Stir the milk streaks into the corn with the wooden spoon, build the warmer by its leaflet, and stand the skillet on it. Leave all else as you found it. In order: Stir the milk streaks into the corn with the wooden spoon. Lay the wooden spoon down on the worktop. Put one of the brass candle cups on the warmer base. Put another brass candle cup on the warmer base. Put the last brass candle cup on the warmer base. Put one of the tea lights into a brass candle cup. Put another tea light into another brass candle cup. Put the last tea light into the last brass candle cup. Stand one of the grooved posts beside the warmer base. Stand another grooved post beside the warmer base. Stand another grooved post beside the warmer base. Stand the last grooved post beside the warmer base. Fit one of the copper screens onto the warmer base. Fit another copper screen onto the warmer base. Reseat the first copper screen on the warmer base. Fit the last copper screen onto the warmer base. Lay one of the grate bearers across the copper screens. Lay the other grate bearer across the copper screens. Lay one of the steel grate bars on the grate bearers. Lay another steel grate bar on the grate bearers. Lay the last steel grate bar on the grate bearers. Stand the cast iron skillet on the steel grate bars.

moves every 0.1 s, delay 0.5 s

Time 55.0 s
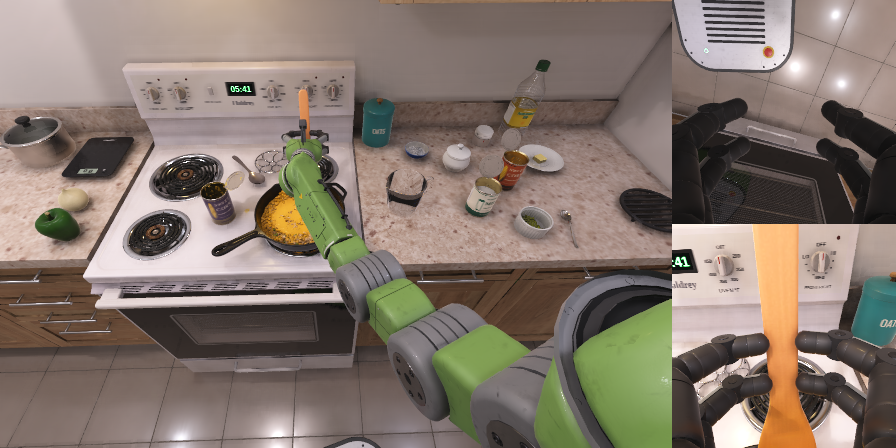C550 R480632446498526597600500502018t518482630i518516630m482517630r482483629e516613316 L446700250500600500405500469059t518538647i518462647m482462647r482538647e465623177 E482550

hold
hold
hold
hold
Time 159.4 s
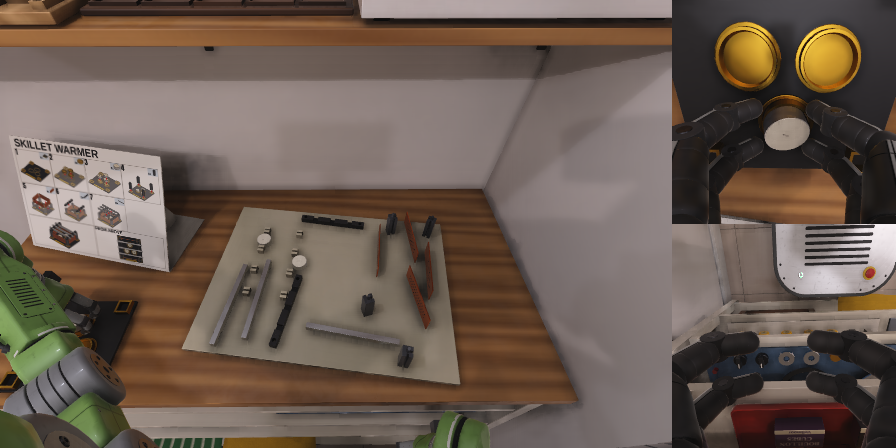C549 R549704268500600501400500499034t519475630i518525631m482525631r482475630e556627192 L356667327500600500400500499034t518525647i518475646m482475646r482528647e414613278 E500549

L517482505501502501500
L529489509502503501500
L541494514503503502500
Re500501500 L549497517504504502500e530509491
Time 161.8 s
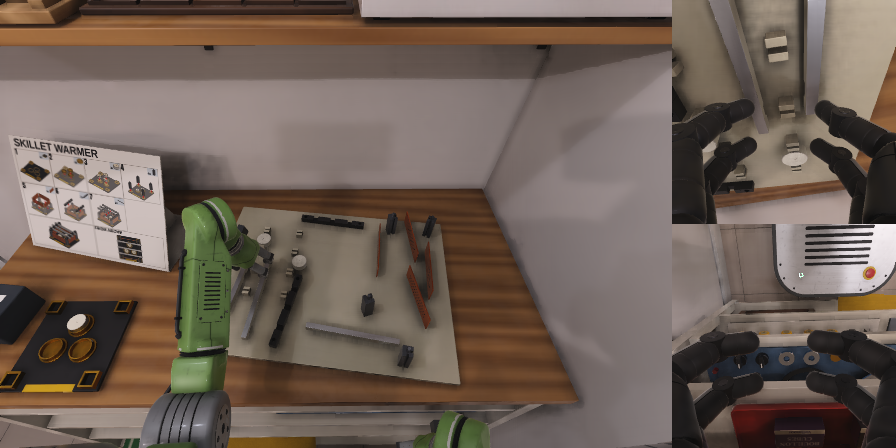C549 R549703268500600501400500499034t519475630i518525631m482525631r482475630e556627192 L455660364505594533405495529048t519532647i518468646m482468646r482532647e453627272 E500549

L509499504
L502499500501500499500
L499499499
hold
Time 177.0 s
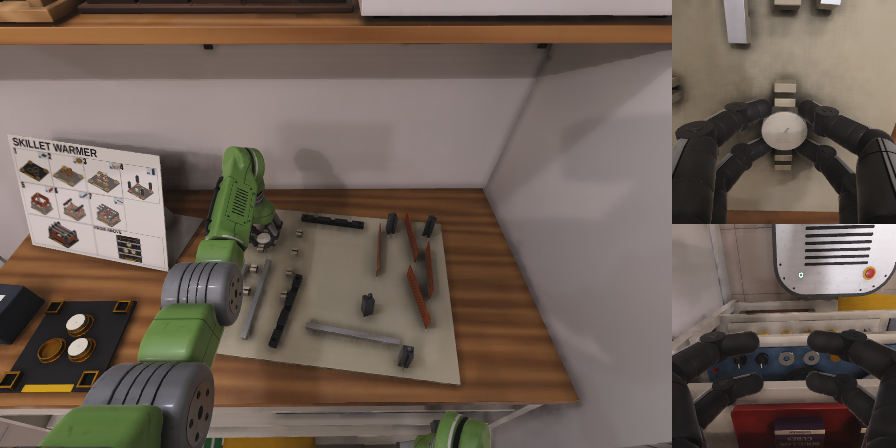C549 R549703268500600501400500499034t519475630i518525631m482525631r482475630e556627192 L451668389500600501401500512019t519518647i518483647m482483647r482518647e452605311 E500549

hold
hold
Lt499490496m500511496r500487495
Li500515494
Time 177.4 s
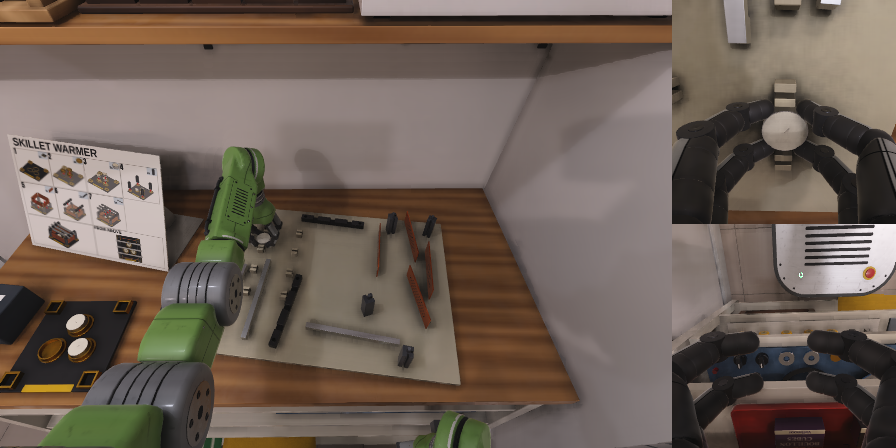C549 R549703268500600501400500499034t519475630i518525631m482525631r482475630e556627192 L451668389500600501401500512017t519517646i518484646m482486645r482515646e452605311 E500549

hold
L500499498i500516494m500512495r500486495
hold
hold
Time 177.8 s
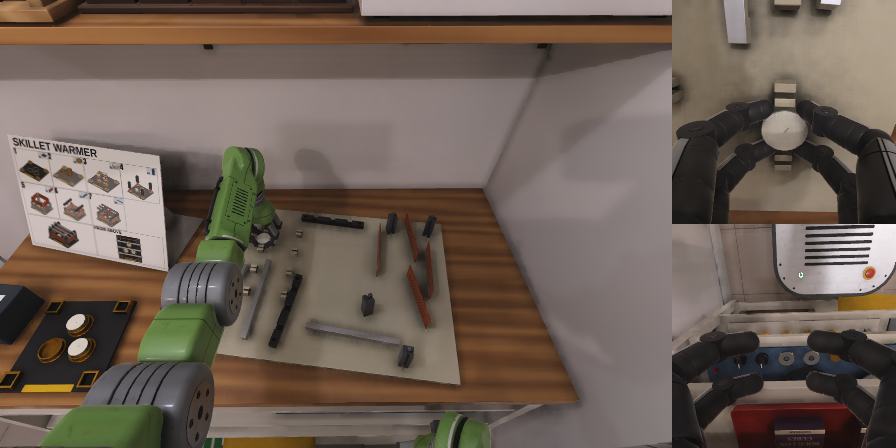C549 R549703268500600501400500499034t519475630i518525631m482525631r482475630e556627192 L451668389500600501401500512017t519517646i518484646m482486646r482515646e452605311 E500549

hold
Re500501500 L500487499e500491502
L499477498
L493476494500498500500
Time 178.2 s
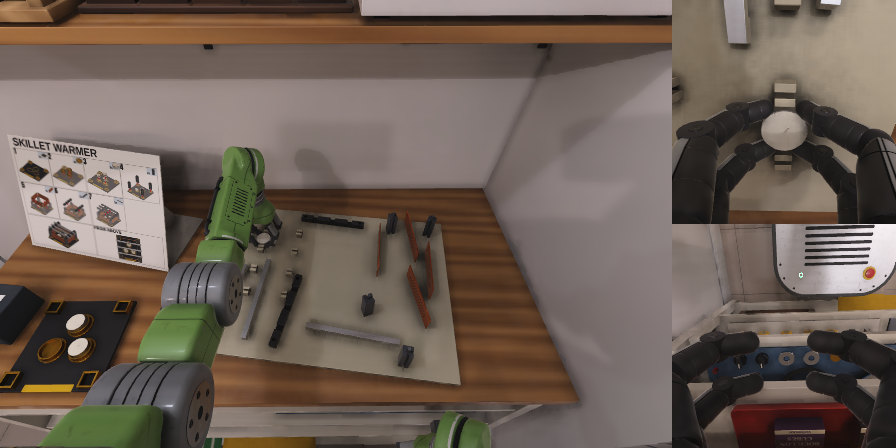C549 R549703268500600501400500499034t519475630i518525631m482525631r482475630e556627192 L451668389500600501401500512017t519517646i518484646m482486646r482515646e452606311 E500549

L484482488500495500500
L473490479500491500500
L463497472500488500500
L458500469501487500500
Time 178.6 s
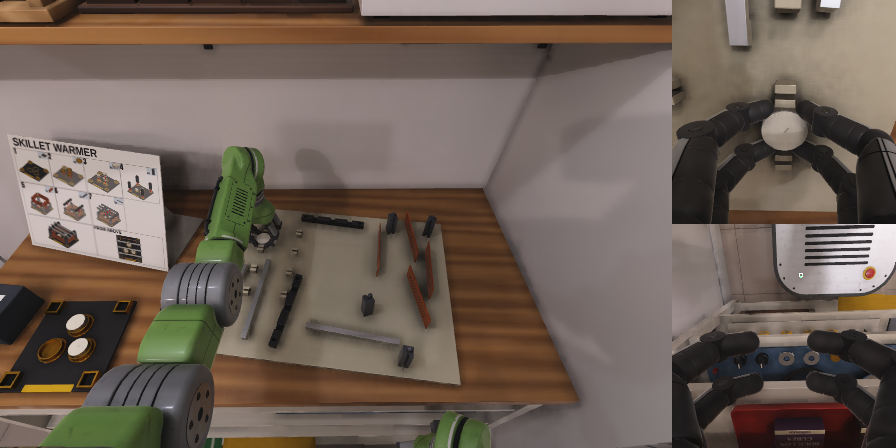C549 R549703268500600501400500499034t519475630i518525631m482525631r482475630e556627192 L451664389500600501401500512017t519517646i518484646m482486645r482515646e452603311 E500549

L457500468501486500500
L456500468500485500500
L456500468500485501500
L456500468500486501500
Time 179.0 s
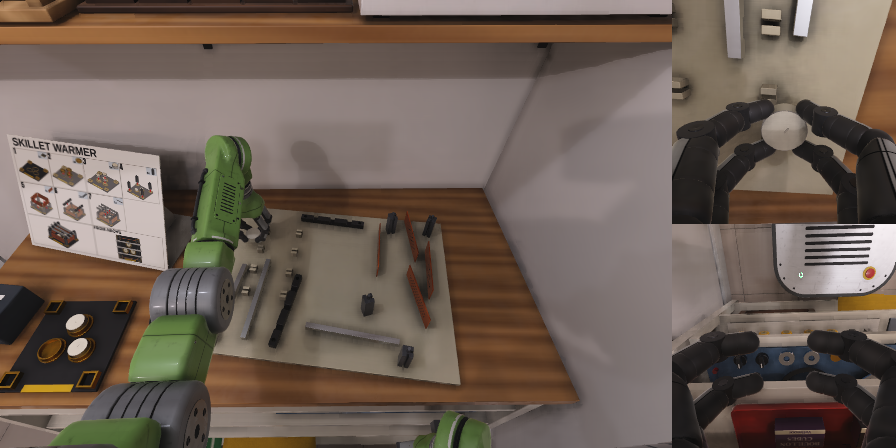C549 R549703268500600501400500499034t519475630i518525631m482525631r482475630e556627192 L443658382500600502400500502017t519517646i518484646m482486645r482515646e447607303 E500549

L457500467500486501500
L456500468501486501500
L456500468501486501500
L456500467500486501500
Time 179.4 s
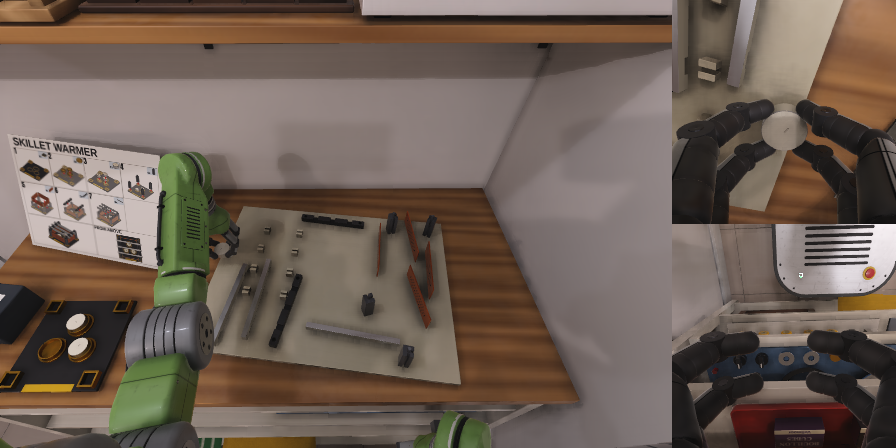C549 R549703268500600501400500499034t519475630i518525631m482525631r482475630e556627192 L424658369500600504402501481017t519517646i518484646m482486645r482515646e441612292 E500549

L457500467500485501500
L458500468500485501500
L458500469501486501500
L458500468501486501500
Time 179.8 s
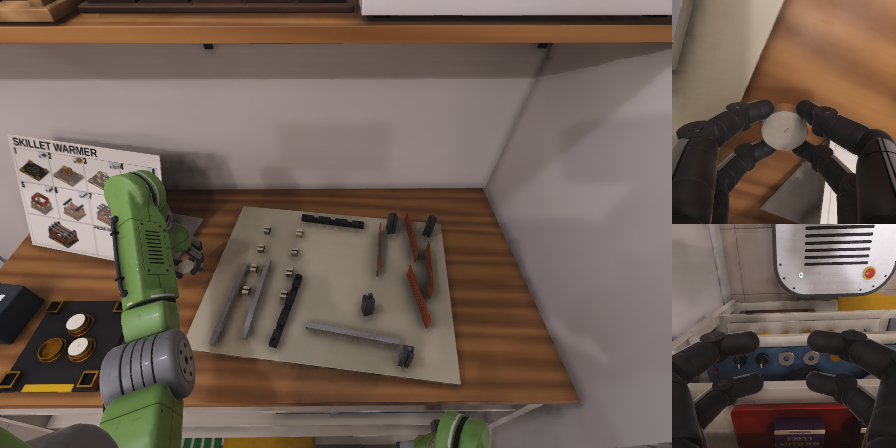C549 R549703268500600501400500499034t519475630i518525631m482525631r482475630e556628192 L405658356498600506408500461017t519517646i518484646m482486645r482515646e435616283 E500549

L458499468500486501500
L457499469500486502500
L457499469500486502500e484497491
L458499468500486502500e483497492
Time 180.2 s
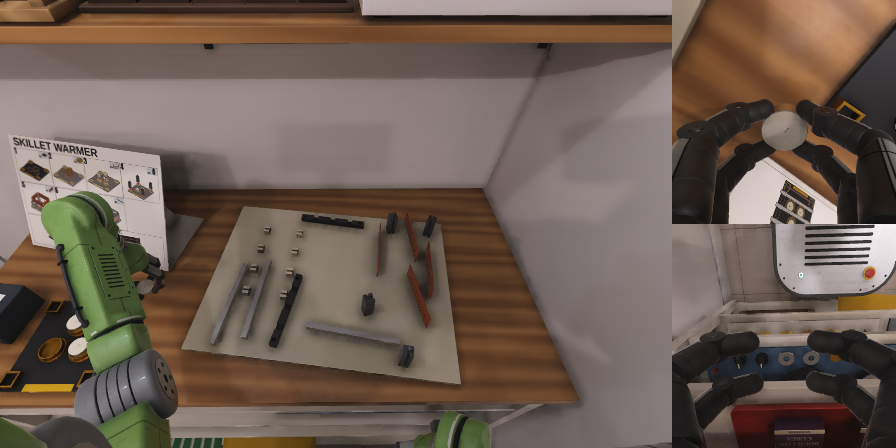C549 R549703268500600501400500499034t519475630i518525631m482525631r482475630e556628192 L387658342496600506418500442017t519517646i518484646m482486645r482515646e430618276 E500549

L459499469501486502500e484497493
L465503473501488502500
L473504480500491502500
L485509488500495501500
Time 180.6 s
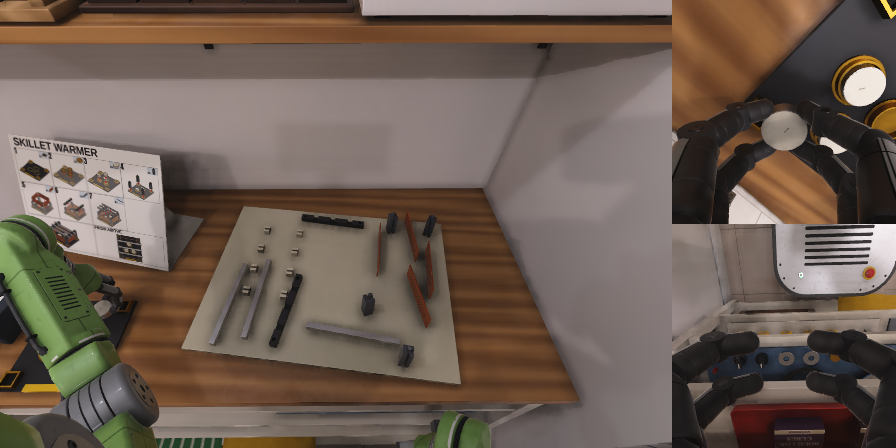C549 R549703268500600501400500499034t519475630i518525631m482525631r482475630e556627192 L368659329494600506432500426017t519517646i518484646m482486645r482515646e423617272 E500549

L494510495500497501500
L499507498
hold
hold
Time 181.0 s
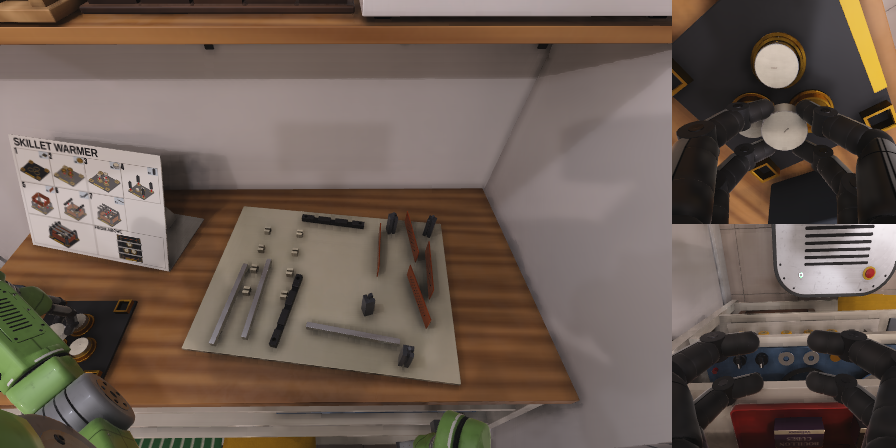C548 R550703268500600501400500499034t519475630i518525631m482525631r482475630e556628192 L351660316491599506447500415017t519517646i518484646m482486645r482515646e417617270 E500549

hold
Lt499489496m500511496
hold
L502499500
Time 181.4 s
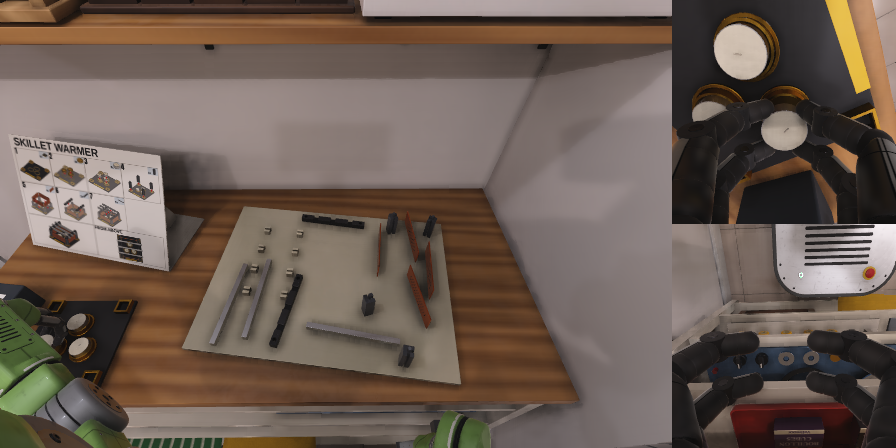C549 R550703268500600501400500499034t519475630i518525631m482525631r482475630e556628192 L348663314490599505451500413017t519517646i518484646m482486645r482515646e417618269 E500549

hold
hold
hold
L500502499500500499500
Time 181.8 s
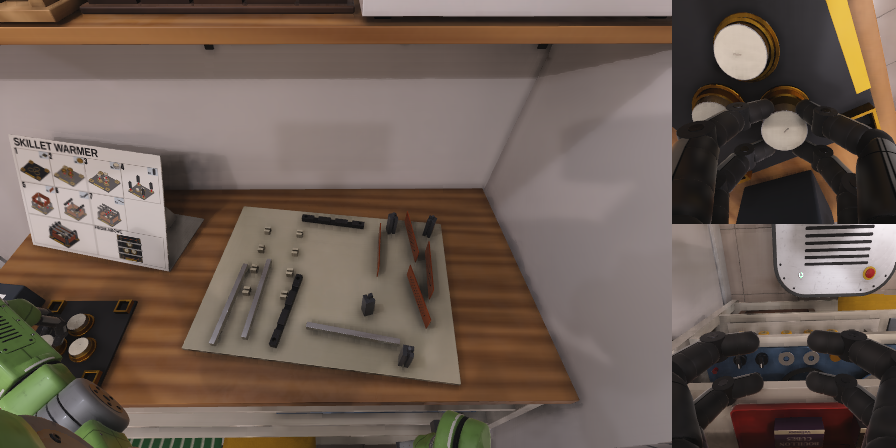C549 R550703268500600501400500499034t519475630i518525631m482525631r482475630e556628192 L348663314490599505451500413017t519517646i518484646m482486646r482515646e417618269 E500549

L500505499
L500505499
L501503499
L502501499
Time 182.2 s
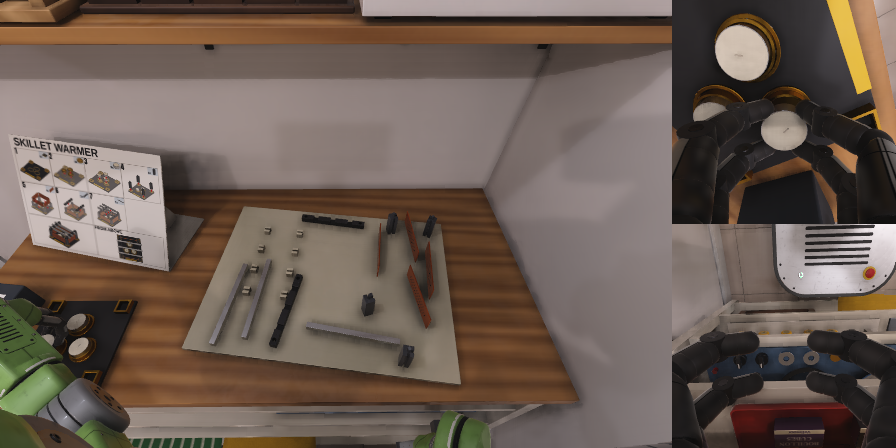C549 R550703268500600501400500499034t519475630i518525631m482525631r482475630e556628192 L348663314490599505451500413017t519516646i518484646m482486646r482515646e417618269 E500549

L503501498499500499500
L502502499497500495500
L499503501495500491500t500492497i500512496m500509497r500490496
L499503501496500493500t500497499i500504499m500503499r500497499
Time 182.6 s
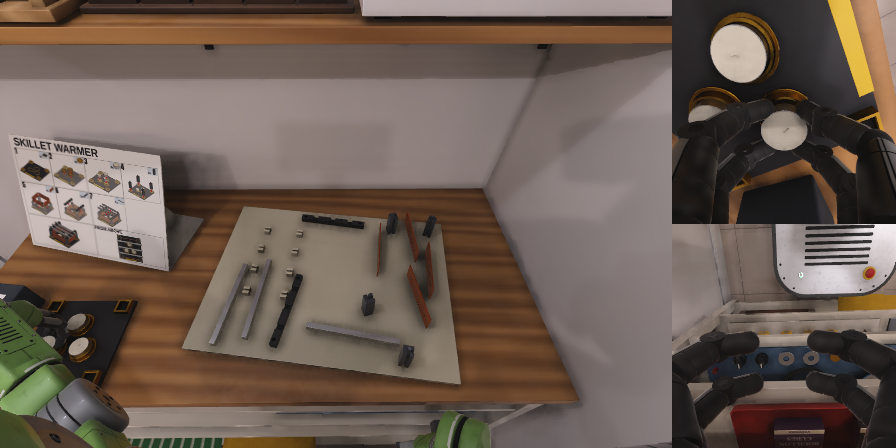C549 R550703268500600501400500499034t519475630i518525631m482525631r482475630e556628192 L348665314491599505451500413017t519516646i518484646m482486646r482515646e417619269 E500549

L500502500498500497500t500501500i500499500m500499500r500501500
Lt500501500i500499500m500499500r500501500
Lt500502500i500498500m500498500r500502500
Lt500502500i500498500m500497500r500503500
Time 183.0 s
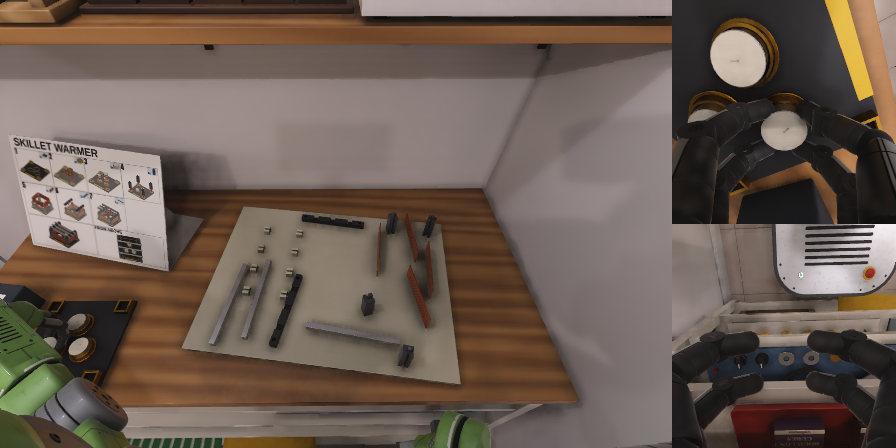C548 R549703268500600501400500499034t519475630i518525631m482525631r482475630e556628193 L348666314496600502451500413016t519517646i518484646m482486646r482515646e412616271 E500549

Lt499506500i500494500m500492500r500507500
Lt499506500i500493501m500490501r500509501
Lt499504500i500492501m500490501r500509501
Lt500501500i500497501m500490502r500504501
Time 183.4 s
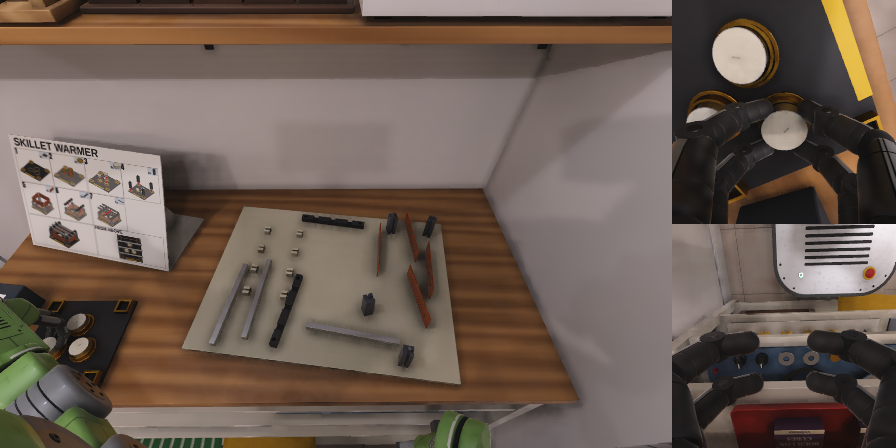C548 R549703268500600501400500499034t519475630i518525631m482525631r482475630e556628192 L348666314501600500451500413020t519518646i518482646m482485646r482516646e411615272 E500549

Lm500496501r500500501
Lm500501500r500499500
hold
hold
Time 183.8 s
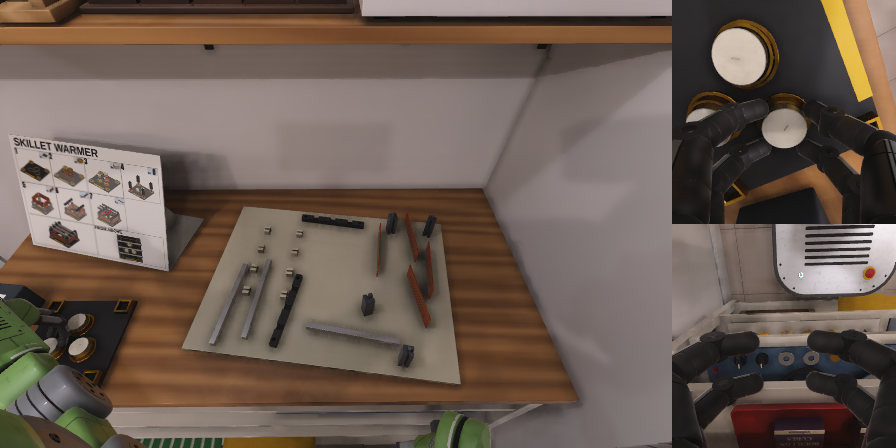C548 R549703268500600501400500499034t519475630i518525631m482525631r482475630e556628192 L348666314501600500451500413032t518525646i518477646m482480645r482523646e411615272 E500549

L502484501500501500500i500502499r500498500
L505470505t500496499i500508498m500506499r500493499
L514462515500503501500t500499500i500501500m500501500r500499500
L524462524500505501500t500497500i500504499m500505499r500496499
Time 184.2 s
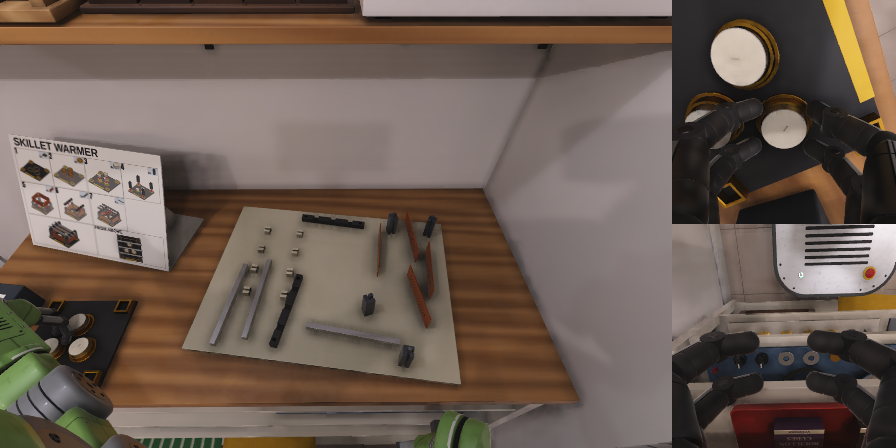C549 R550703268500600501400500499034t519475630i518525631m482525631r482475630e556628192 L348666314501600499451500413034t518525646i518475647m482474646r482525647e412615272 E500549

L531467531500507501500t500501501i500497501m500499501r500503501
L536476535500508501500
L541486536500509501500i500497501
L543492535500509501500t500501500m500499500
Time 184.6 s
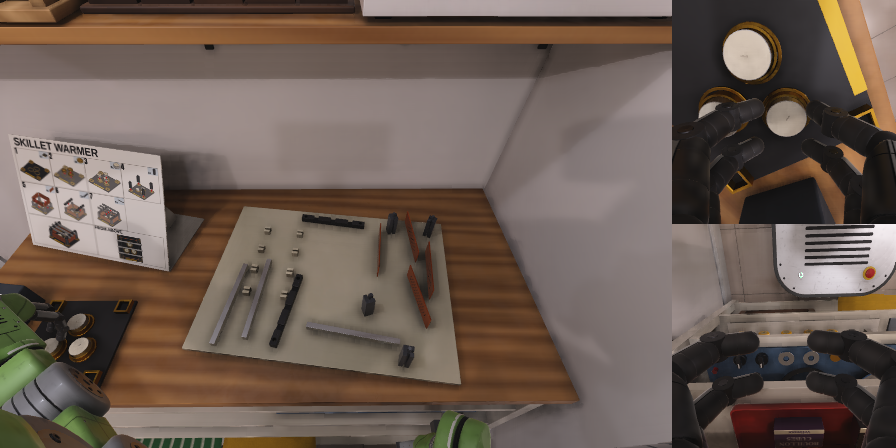C549 R550703268500600501400500499034t519475630i518525631m482525631r482475630e556628192 L350658316500600500450500414028t518523646i518479646m482477646r482521646e412610274 E500549

L546496534500509501500m500499500r500501500
L548498531500509501500
L550499528501509500500
L550499526501509500500
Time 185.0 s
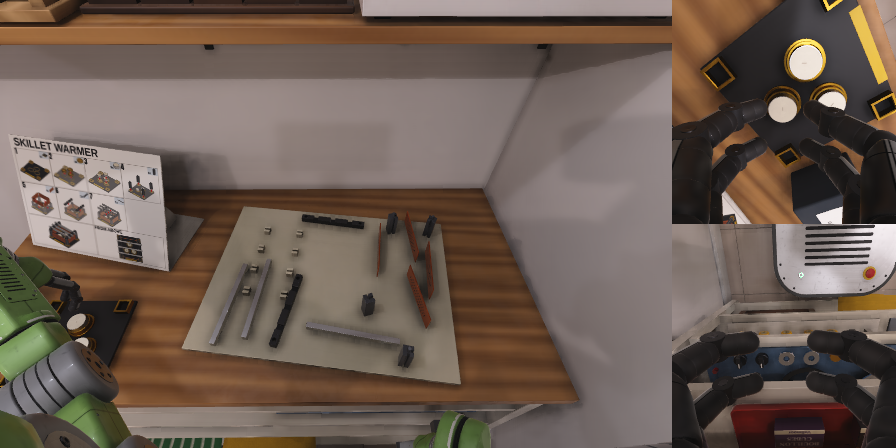C549 R549703268500600501400500499034t519475630i518525631m482525631r482475630e556628192 L363646329498600500441499420030t518523647i518477646m482477647r482523647e419606279 E500549

L551500523501509501500
L552499521502509501500
L553500518502509501500e522502502
L554500515501510500500
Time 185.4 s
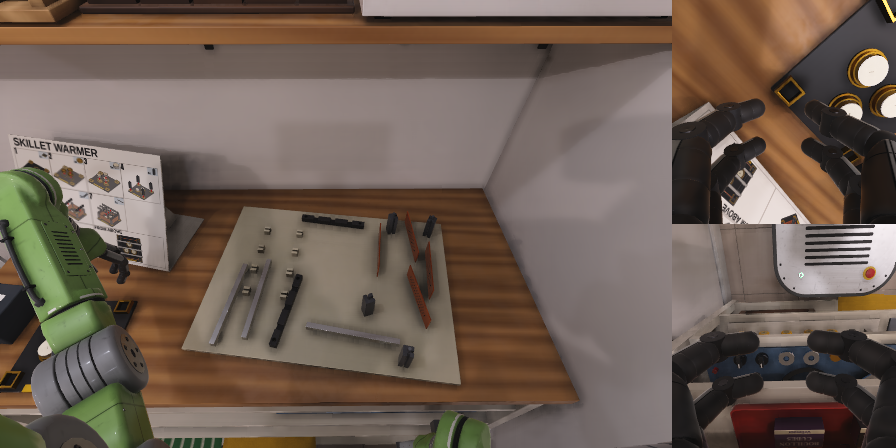C549 R550703268500600501400500499034t519475630i518525631m482525631r482475630e556628192 L383645344496600500430497428031t518524647i518477647m482476647r482524647e428607284 E500549

L555499512501510500500
L556499509501509500500
L557499506502509500500
L556500504502509500500
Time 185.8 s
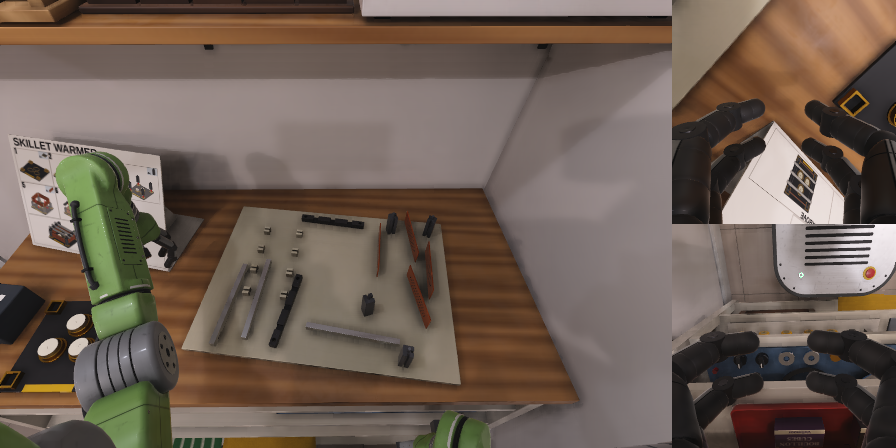C549 R549703268500600501400500499034t519475630i518525631m482525631r482475630e556627192 L405645354494600502421497438031t518524647i518477647m482476647r482524647e437608286 E500549

L556500501501510500500
L556500498501510500500
L556499495502510500500
L556500492502509500500
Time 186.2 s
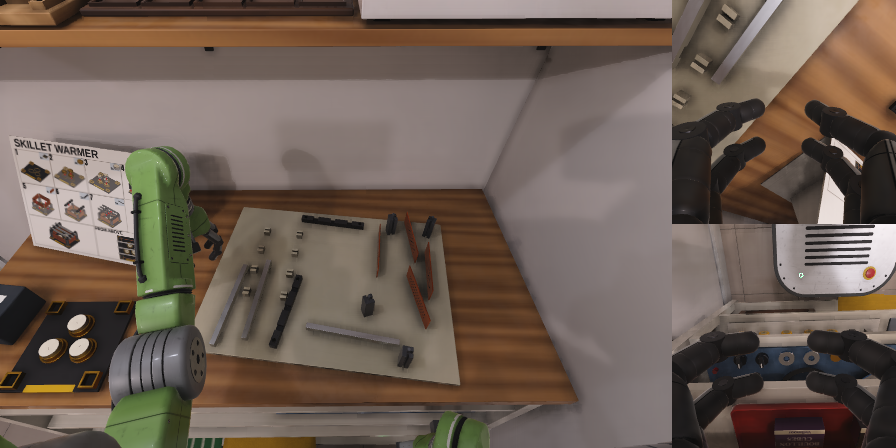C549 R549704268500600501400500499034t519475630i518525631m482525631r482475630e556628192 L429645360493600504413496450031t518524647i518477647m482476647r482524647e447610286 E500549

Re500501500 L555500489502509500500e518499490
L554499486501510500500e517497489
L553499483501510499500e516500489
L552499481502510499500e515503489
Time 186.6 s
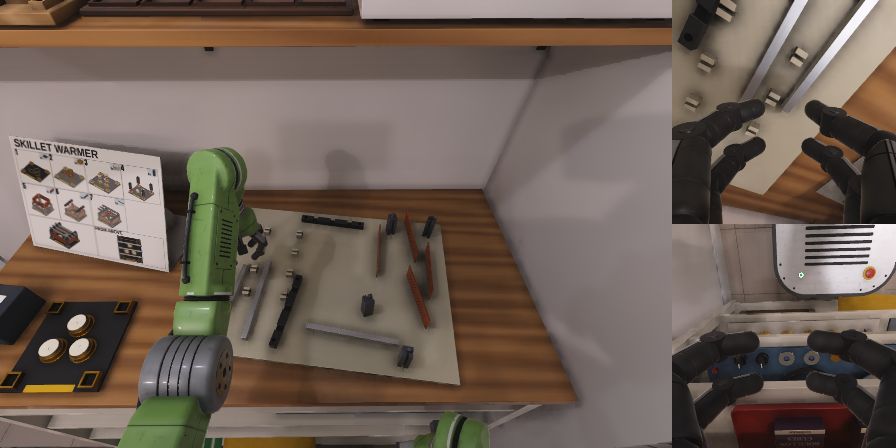C549 R549704268500600501400500499034t519475630i518525631m482525631r482475630e556628192 L453646360493599508407496463031t518524647i518477647m482476647r482524647e455612284 E500549

L552500478502510499500e514504488
L551500475501510499500e514503488
L549500472501510499500e513503488
L547500470501510499500e512503486
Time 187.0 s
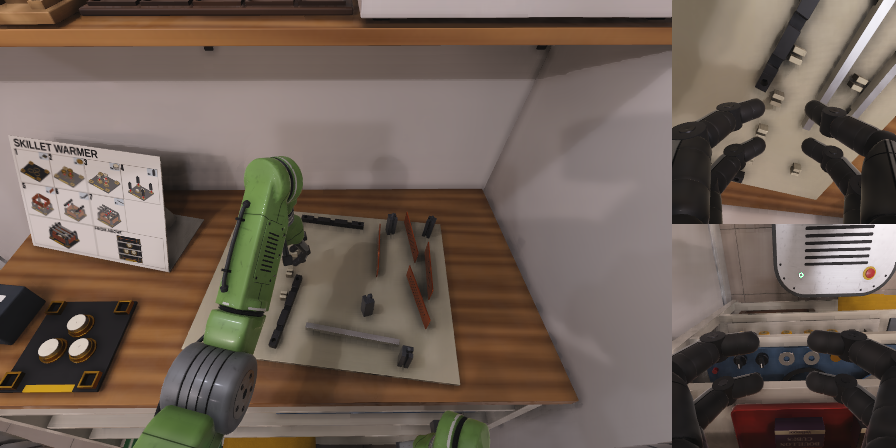C549 R549704268500600501400500499034t519475630i518525631m482525631r482475630e556628192 L477645356493599511403496477031t518524647i518477647m482476647r482524647e463612279 E500549

L545500467501510499500e510503485
L543499465502510498500
L541500463501510498500
L539500461501510498500
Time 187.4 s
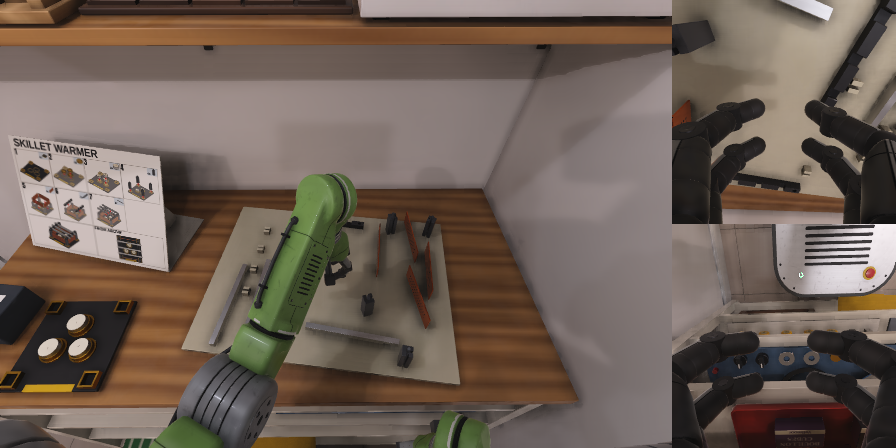C549 R549703268500600501400500499034t519475630i518525631m482525631r482475630e556628192 L500645346495599514400497492031t518524647i518477647m482476647r482524647e469613274 E500549

L536500459501510498500
L532500460501509499500
L523500468500507499500
L514500479500505499500
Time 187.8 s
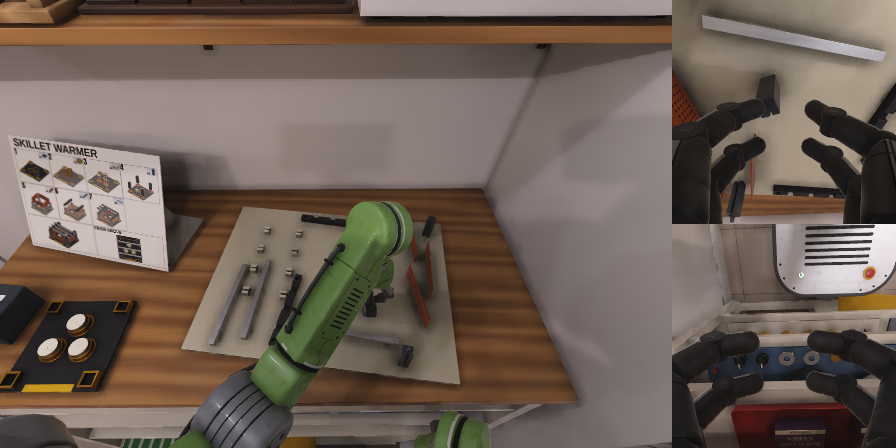C549 R549703268500600501400500499034t519475630i518525631m482525631r482475630e555628192 L520645332499598518400498507031t518524647i518477647m482476647r482524647e474615268 E500549

L506500490
hold
hold
hold
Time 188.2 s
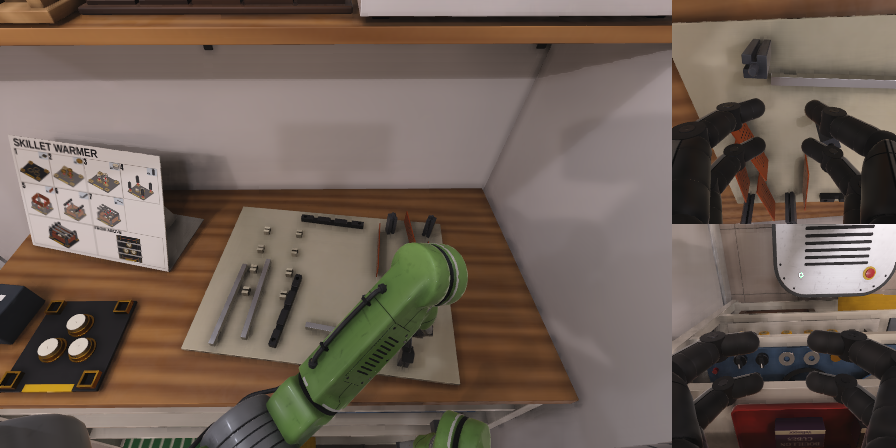C548 R549703268500600501400500499034t519475630i518525631m482525631r482475630e555628192 L535645315503598520402499520031t518524647i518477647m482476647r482524647e477616262 E500549

hold
L499500500
L498500500
L498500500
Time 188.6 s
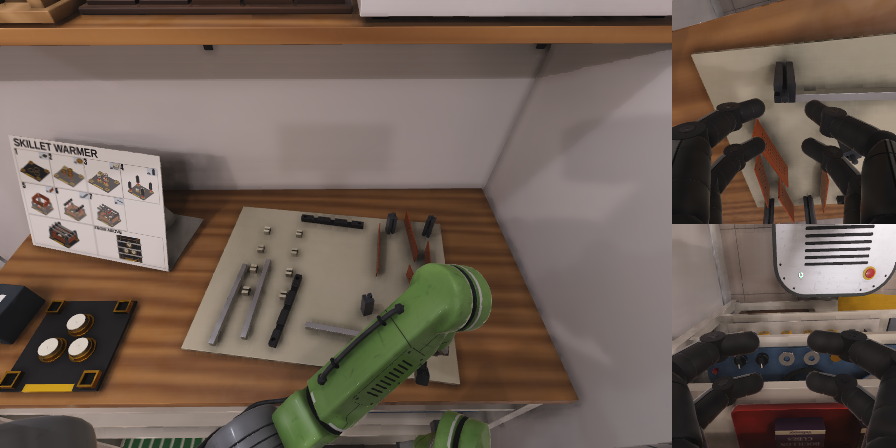C548 R549703268500600501400500499034t519475630i518525631m482525631r482475630e555628192 L538645311504598520403499523031t518524647i518477647m482476647r482524647e477616261 E500549

hold
hold
L500511502500498499500
L501522503500496499500
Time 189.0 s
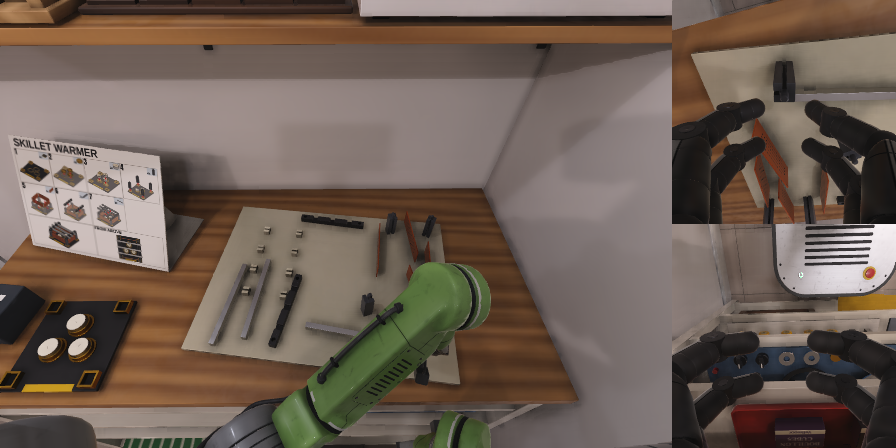C548 R549703268500600501400500499034t519475630i518525631m482525631r482475630e555628192 L538645311504598519403499523031t518524647i518477647m482476647r482524647e477616261 E500549

L500525503
L499522501
L499514500500499499500
L499506499
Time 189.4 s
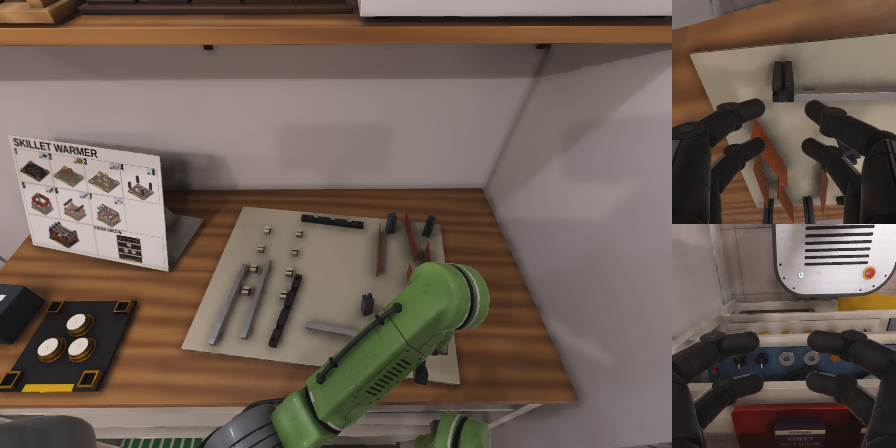C548 R549703268500600501400500499034t519475630i518525631m482525631r482475630e555628192 L538646312504598520403500523031t518524647i518477647m482476647r482524647e477618261 E500549

hold
hold
Lt500497500i500503500m500503500r500496500
L499500500t500492500i500509500m500509500r500491500
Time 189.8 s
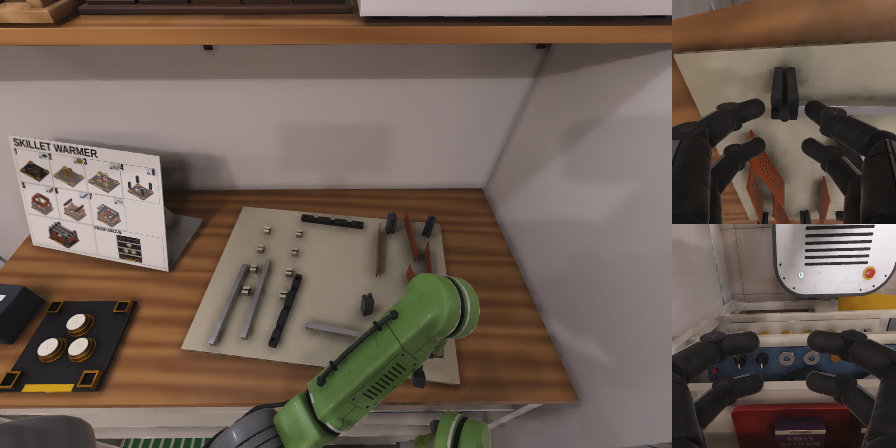C549 R549703268500600501400500499034t519475630i518525631m482525631r482475630e555628192 L538656313504598519402500520031t518524647i518477647m482476647r482524647e476623261 E500549

Lt500488500i500512500m500512500r500487500
Lt500496499i500506498m500506498r500494498
Lt500489495i500517493m500516493r500484493
Lt500480489i500530483m500526485r500474484
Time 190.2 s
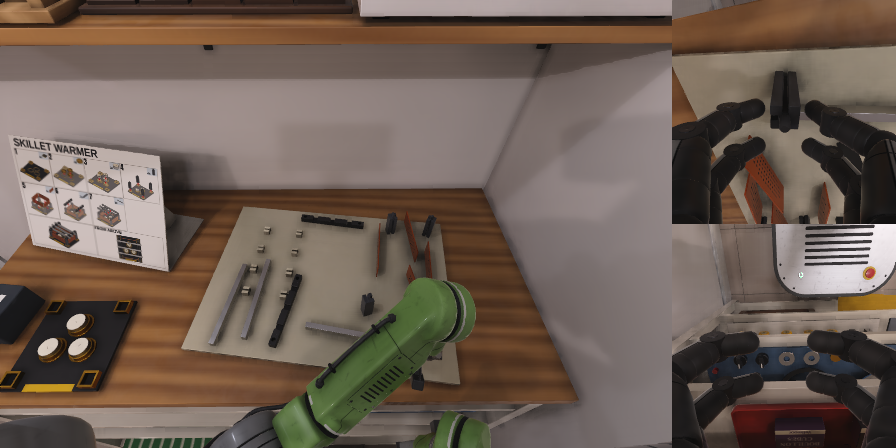C548 R549703268500600501400500499034t519475630i518525631m482525631r482475630e555628192 L538657313504598519402501519031t518524647i518477647m482476647r482524647e476624261 E500549

Lt500474486i500536479m500530482r500470481
Lm500523486r500477485
Lt500474487i500536479m500524486r500476486
L499494500
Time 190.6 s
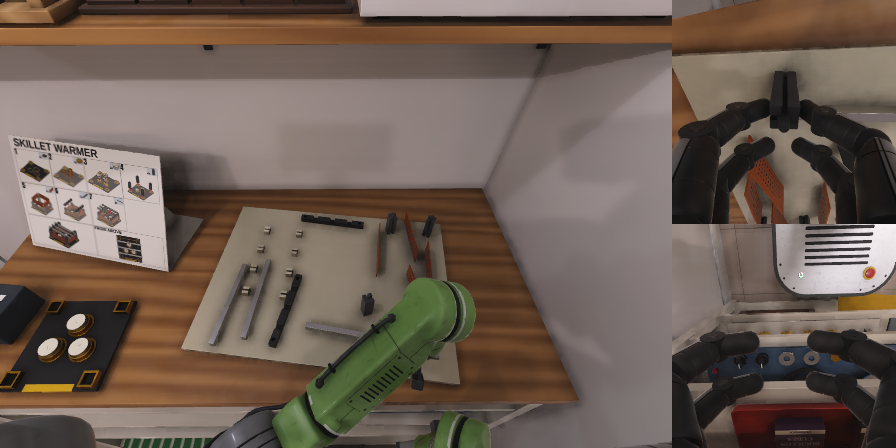C548 R549703268500600501400500499034t519475630i518525631m482525631r482475630e555628192 L538657313504598519402501519019t518517647i518483647m482486646r482513646e475624261 E500549

L499489500
L499484499
L500482499
L500488500
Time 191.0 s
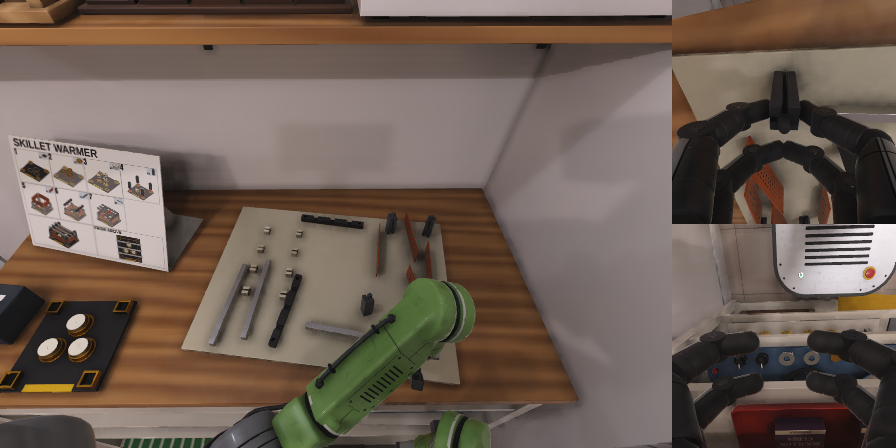C549 R549703268500600501400500499034t519475630i518525631m482525631r482475630e555628192 L538657313504598519402501519015t518516645i518484646m482495641r482505641e475624260 E500549

L499495500
hold
hold
L494493505500498500500
